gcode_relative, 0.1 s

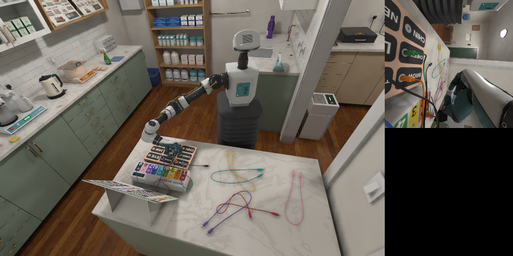R 480 -456 1020, 70 37 -61, -38 92 12, 5, tips 18 33 106, 18 62 108, 7 43 74, -10 41 66, -21 39 60. Base. Camera 1171 -271 1898, -73 -7 -68, -2 100 -9

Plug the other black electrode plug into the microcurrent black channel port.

G91 G1 X1.9 Y0.7 Z-0.2 A-0.8 B1.6 C-1.0 S5.5
